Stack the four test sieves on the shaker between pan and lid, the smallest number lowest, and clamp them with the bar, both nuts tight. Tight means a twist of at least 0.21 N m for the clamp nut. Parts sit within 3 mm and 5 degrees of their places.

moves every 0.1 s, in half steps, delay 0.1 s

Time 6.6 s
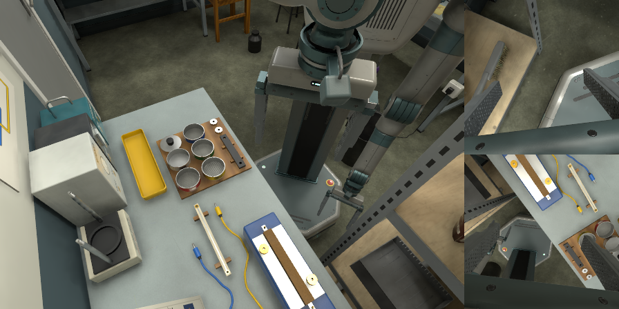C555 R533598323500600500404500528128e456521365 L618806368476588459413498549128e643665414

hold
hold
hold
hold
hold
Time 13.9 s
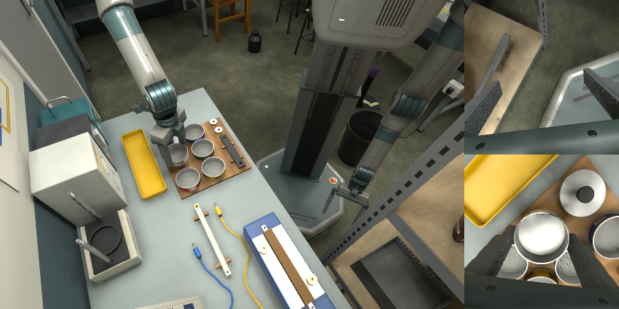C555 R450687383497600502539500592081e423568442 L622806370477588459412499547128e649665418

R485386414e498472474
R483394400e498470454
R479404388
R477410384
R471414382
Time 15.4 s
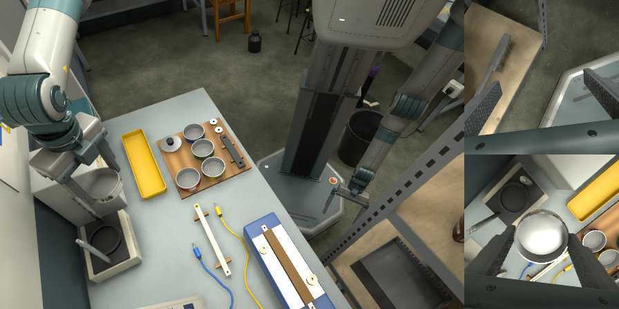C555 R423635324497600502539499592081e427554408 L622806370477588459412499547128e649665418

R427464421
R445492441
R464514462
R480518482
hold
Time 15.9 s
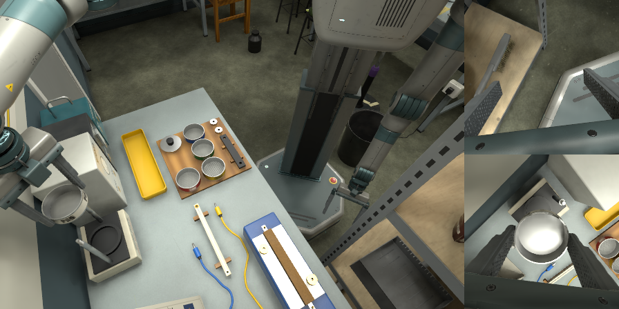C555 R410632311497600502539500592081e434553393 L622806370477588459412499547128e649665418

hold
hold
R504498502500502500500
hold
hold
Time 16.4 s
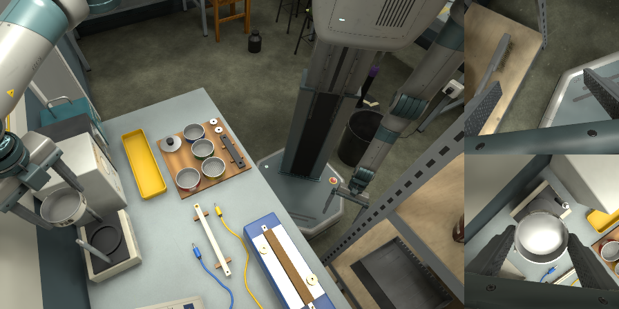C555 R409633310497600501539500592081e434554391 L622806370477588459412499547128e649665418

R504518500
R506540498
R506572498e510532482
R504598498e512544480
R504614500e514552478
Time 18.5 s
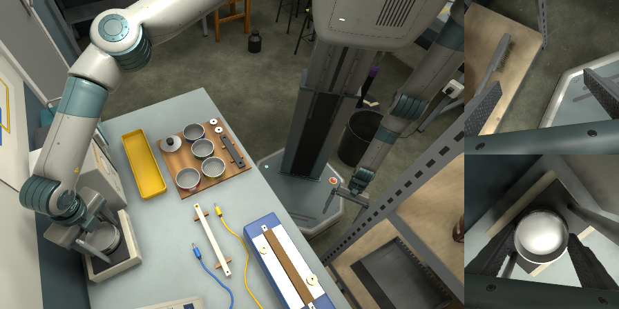C555 R410683310497600501540500592081e443581381 L622806370477588459412499547128e649665417

hold
R502496502
R502484502
R502464502
R502432502
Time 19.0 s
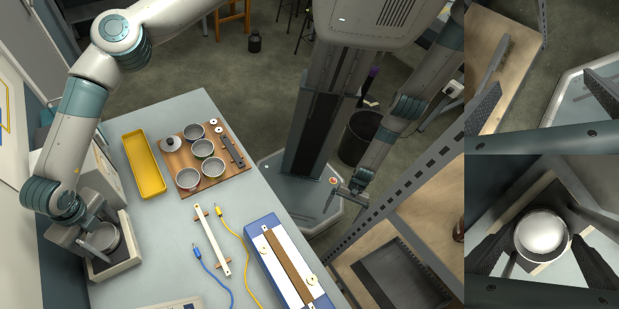C555 R410682310497600501540500592095e443581381 L622806370477588459412499547128e649665417

R502400504
R504372504
R502354504
R504348502
R502350502e484420518
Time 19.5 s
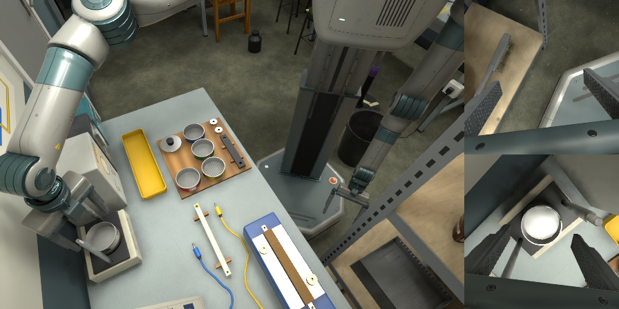C555 R410662310496600501540501592095e438570386 L622806370477588459412499547128e649665417

R508370512 Le500502502
R516400530
R529440558502502500500
R543478590
R553510615500504500500
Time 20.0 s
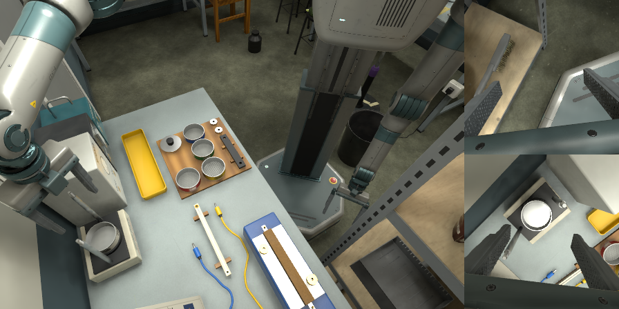C555 R412641314496600501540500592095e433557394 L622806370477588459412499547128e649665418

R561530629500504500500
R565544635
R569550637
R569554637502502500500e475512610
R567554637
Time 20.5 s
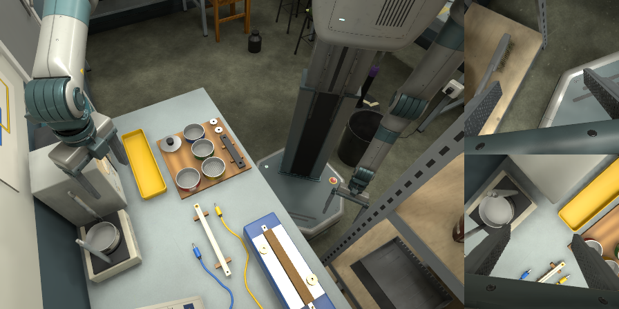C555 R424648338495600501542501591095e425557417 L622806370477588459412499547128e649665418

R567554637502504500500
R567554635
R567554635
R565554635502502498500
R565552635502504500500
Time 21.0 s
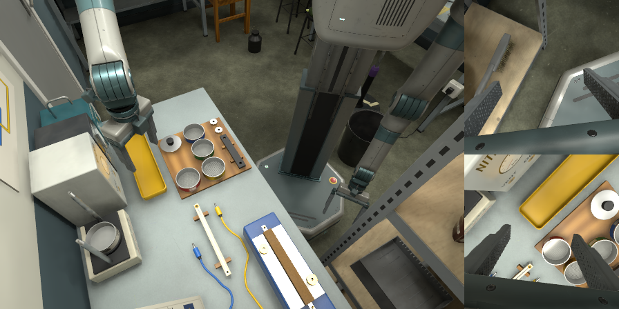C555 R436659363494600502543501590095e423560438 L622806370477588459412499547128e649665417

R565552637
R567552635
R567554635500502500500
R565556633500504500500
R565560633502504500500
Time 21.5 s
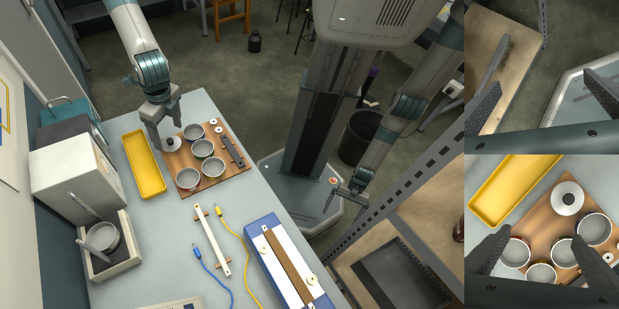C555 R449670389494600502545501589095e424563455 L622806370477588459412499547128e649665417

R561564627502504500500
R559570619
R549568598
R535562570
R524546542
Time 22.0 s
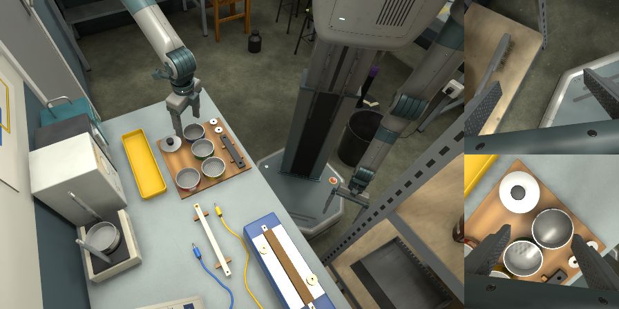C555 R460683411493600503547500588095e425564463 L622806370477588459412499547128e649665417

R512528522
hold
hold
hold
hold
R502510502
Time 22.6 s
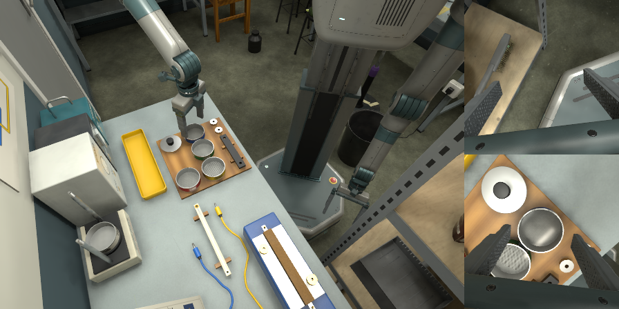C555 R462688415494600503547500588095e425565461 L622806370477588459412499547128e649665417

R502522502
R502538502
R502548500
R502546500
R502538502
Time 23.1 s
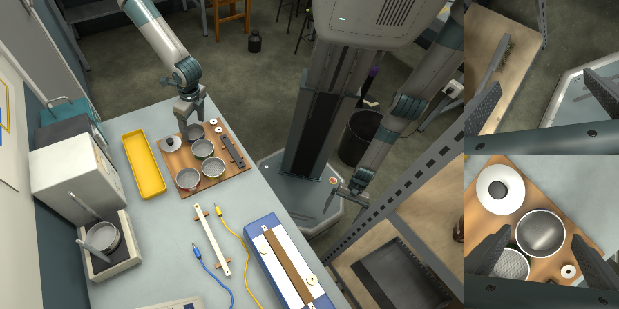C555 R462694415494600504547500588095e425567458 L622806370477588459412499547128e649665417

R502524502
R502512502
hold
R504500502500500500475
hold
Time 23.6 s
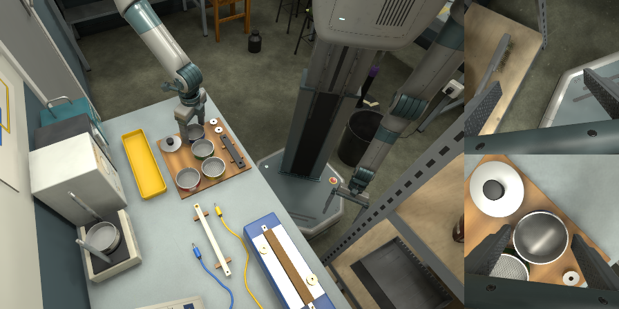C555 R462698415494600503547500588095e424570454 L622806370477588459412499547128e649665417

hold
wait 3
R502478502
R502454500
R500420494
R498392486
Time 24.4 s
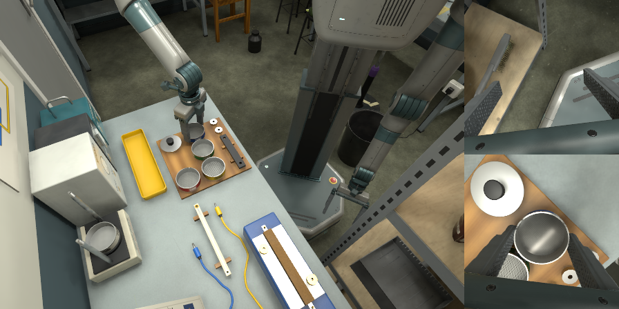C555 R462696415494600504547500588080e424569455 L622806370477588459412499547128e649665417

R494374468
R490370450
R487378426
R483388406500500500500
R477404388
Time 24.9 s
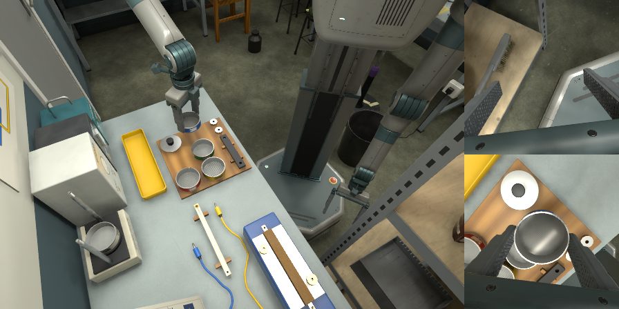C555 R460674408494600503547500588080e426562466 L622806370477588459412499547128e649665417

R473418376
R471432368
R469440364
R467446364
R463448364498502502500
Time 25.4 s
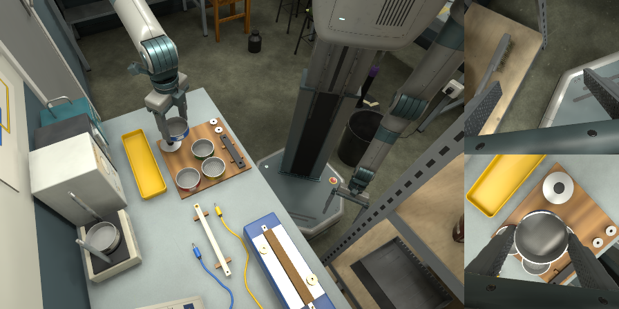C555 R454659385494600504547499588080e424562454 L622806370477588459412499547128e649665417

R457450366
R451450366e501492400
R445450369
R441450369
R435450373
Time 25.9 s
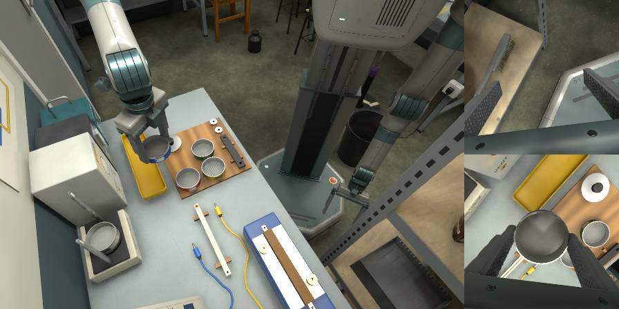C555 R444650359494600504548500588080e423563435 L622806370477588459412499547128e649665417

R431450377
R425450379
R421450383
R419452383
R417454387e533486392
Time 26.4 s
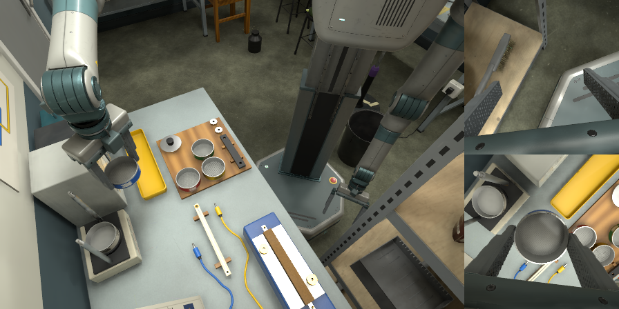C555 R430641335494600504548499588080e425561416 L622806370477588459412499547128e649665418

R419458389e539484388
R423464397
R437476415
R455488438
R472498464
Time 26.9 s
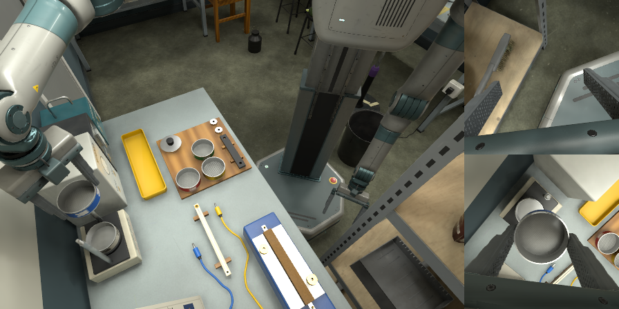C555 R414634314495600504548499588080e432559396 L622806370477588459412499547128e649665418

hold
hold
hold
R502496502500502500500
hold
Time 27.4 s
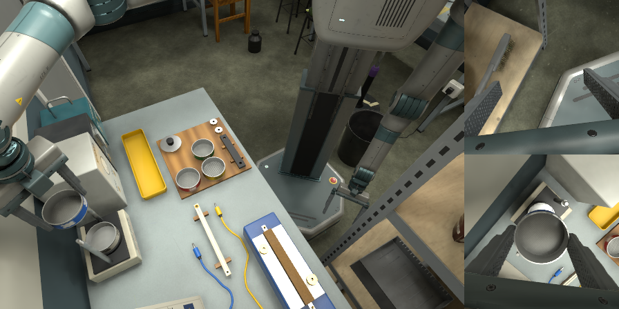C555 R410634310493600503548500588080e435559390 L622806370477588459412499547128e649665418

hold
R504514502
R504534502
R502562502
R502582502
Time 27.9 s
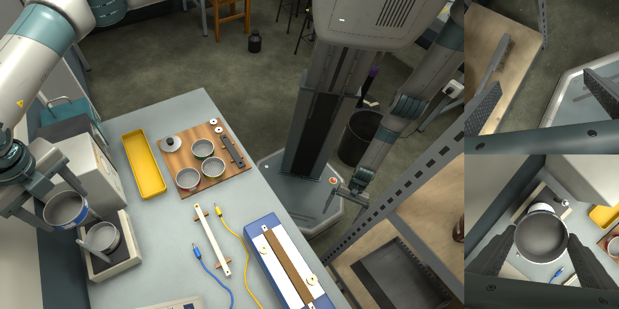C555 R410636310494600503548500587080e435560390 L622806370477588459412499547128e649665418

R502600502
R502606502
R502608504
R504608502
R504604502
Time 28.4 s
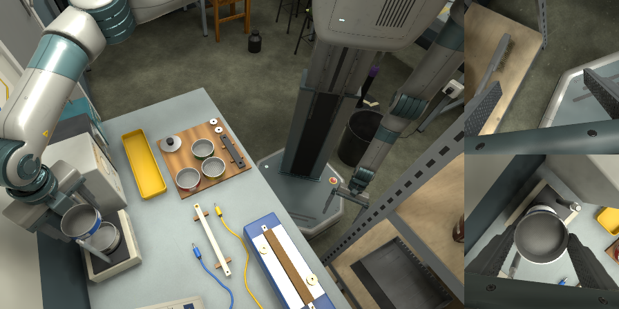C555 R410655310494600504549500587080e437569388 L622806370477588459412499547128e649665418

R504594502
R504574502
R502554502
R502536502
R504526502
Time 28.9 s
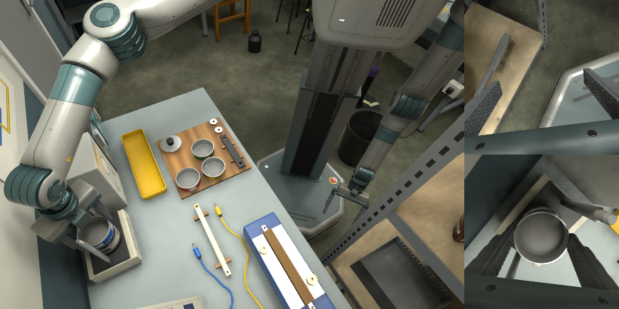C555 R410672310494600503549500587080e440578384 L622806370477588459412499547128e649665418

R504514502
hold
hold
hold
hold
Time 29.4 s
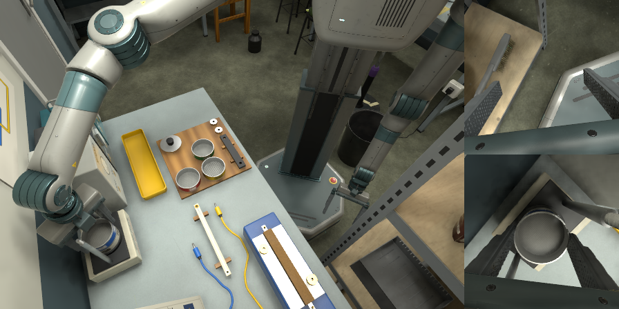C555 R410676310494600503548500587080e441580384 L622806370477588459412499547128e649665418

hold
R502498502500500500515
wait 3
R502494502
R502476502
R502454502
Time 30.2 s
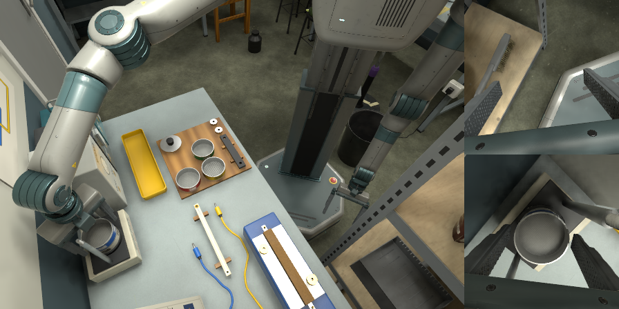C555 R410676310494600503548500587095e441581383 L622806370477588459412499547128e649665418

R502420502
R504390502
R504368502
R504358502
R504364504
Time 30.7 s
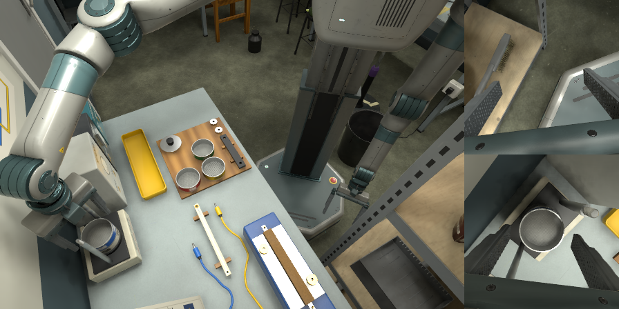C555 R410662310494600503548500587095e438573387 L622806370477588459412499547128e649665418

R508380508e486440514
R524416524500498500500
R542456546
R561500571500494500500
R575534587502494498500
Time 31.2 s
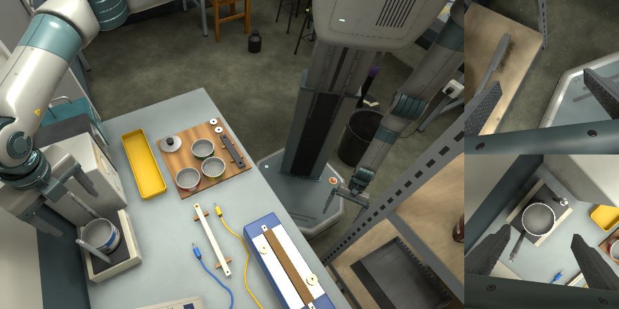C555 R412642312493600503548501588095e433562393 L622806370477588459412499547128e649665418

R585556595502492498500
R589568599502492498500
R591574599500492498500
R591576599500494498500
R591576599500494498500
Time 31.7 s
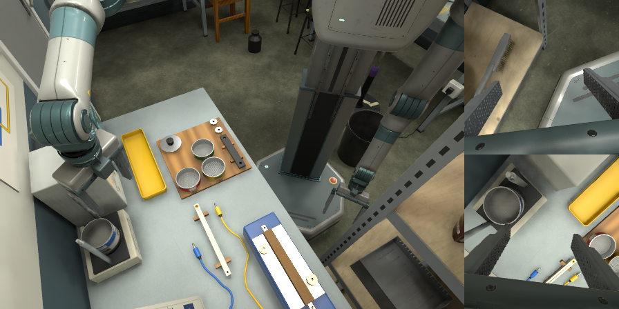C555 R427651329493600503544501590095e427565410 L622806370477588459412499547128e649665418

R591576599500492498500e487516554
R589574599500492498500
R589574597500492498500
R589578597502492498500
R587580595502492498500
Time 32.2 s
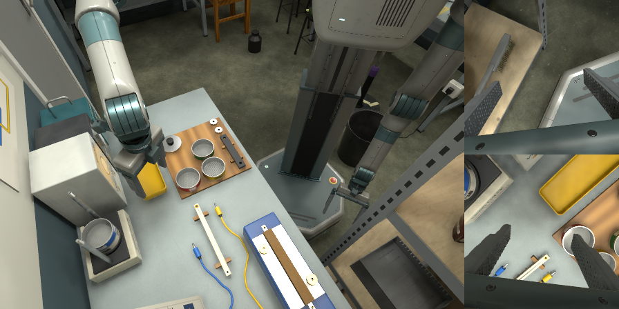C555 R444666347493600502539501592095e425569421 L622806370477588459412499547128e649665418

R579584587500492500500
R569586577
R551578556
R534562536500498498500
R520540520
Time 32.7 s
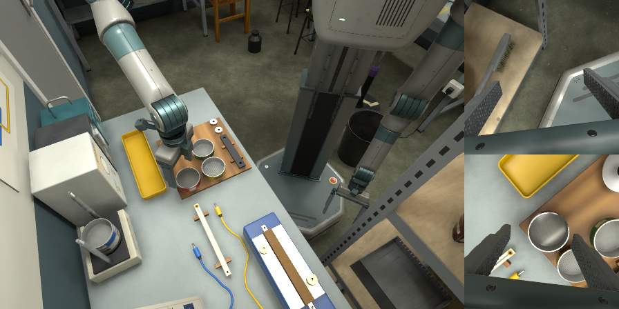C555 R459683362493600502535501594095e425575424 L622806370477588459412499547128e649665418

hold
hold
hold
hold
R502510500
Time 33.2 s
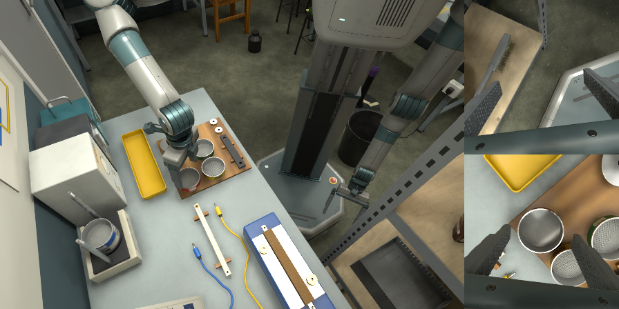C555 R461688364494600502535500594095e426578424 L622806370477588459412499547128e649665418

R502522500
R502538500
R502546502
R502546502e508518480
R502538502
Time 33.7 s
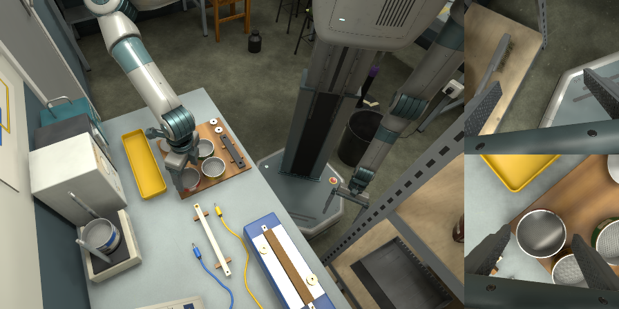C555 R461694364494600502535500594095e426580422 L622806370477588459412499547128e649665418

hold
hold
R502502502
R502500502500500500475
hold
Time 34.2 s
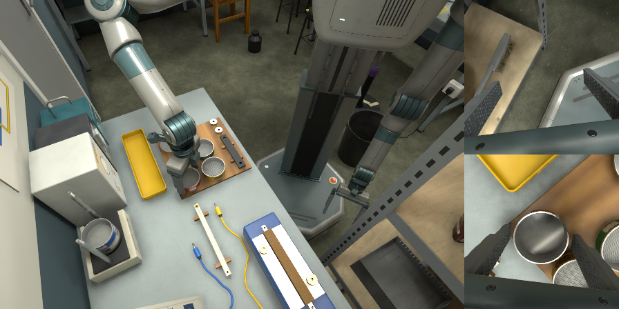C555 R461698364494600502535500594094e427582420 L622806370477588459412499547128e649665418

hold
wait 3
R502478500
R500454498
R490422486
R476402472
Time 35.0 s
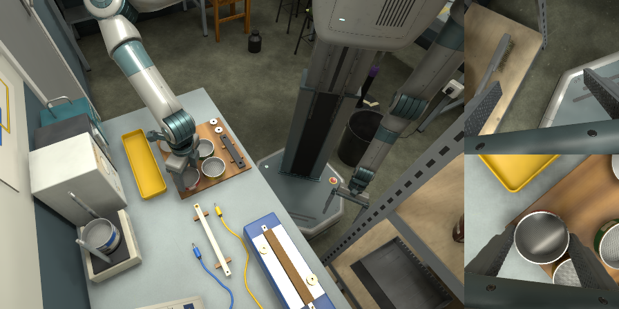C555 R461695364494600502535500594081e427581421 L622806370477588459412499547128e649665418

R458392450
R441390433
R431394421
R423398413500502502500
R421402411e502464466
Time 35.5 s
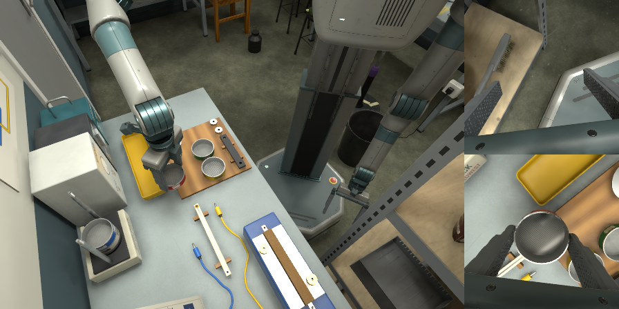C555 R451675353494600502535500594081e425573423 L622806370477588459412499547128e649665418

R421404409e504462460
R421404409e508468452
R419404409e510470448 Le498500498
R419404409
R419404407
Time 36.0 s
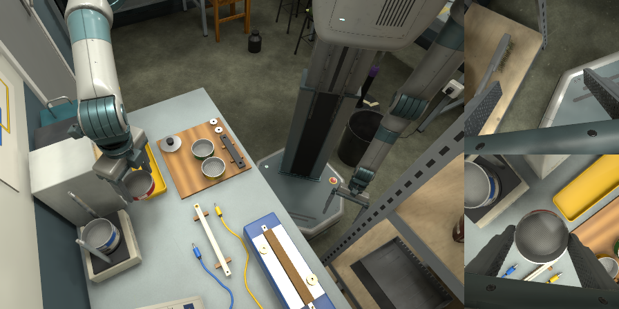C555 R434657336494600503535500594081e426566416 L622806370477588459412499547128e649665418

R419404409500502500500
R421404407
R423410411
R427418415
R439440429
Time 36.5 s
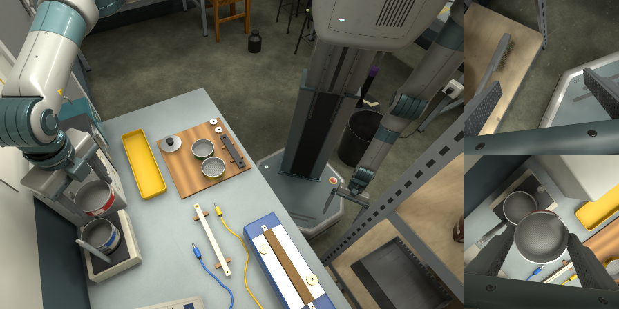C555 R418640318495600503536499593081e429562402 L622806370477588459412499547128e649665418

R454462448
R472480468
hold
hold
hold
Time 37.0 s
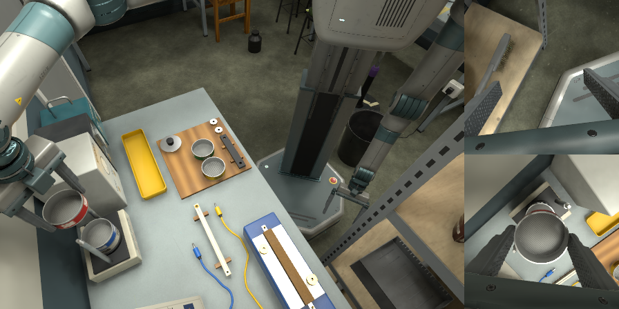C555 R410634310494600503536499593081e434559391 L622806370477588459412499547128e649665418

hold
hold
R502516502
R502536502498500500500
R502566502
R504588502
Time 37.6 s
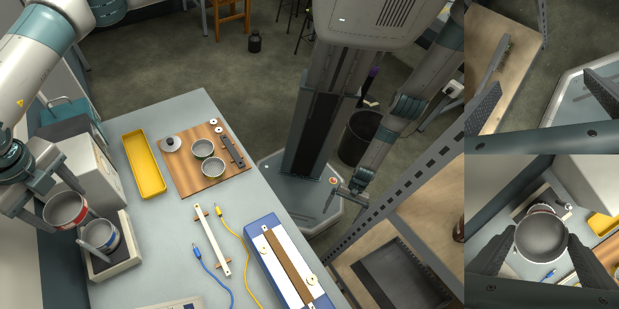C555 R409636310494600503536500593081e435560390 L622806370477588459412499547128e649665418

R504604502
R504612502
R502610502
R502602502
R504580502
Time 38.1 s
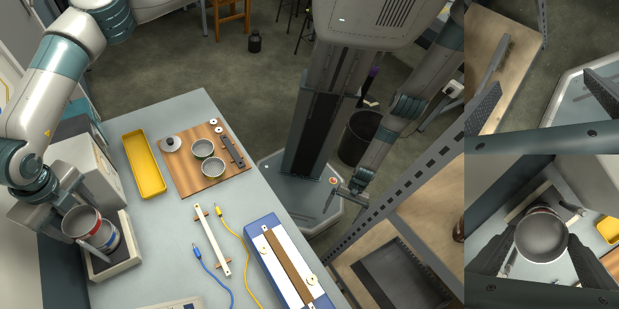C555 R409656310494600502536500593081e436570388 L622806370477588459412499547128e649665418

R504558502
R502540504
R504528502
R504518502
hold
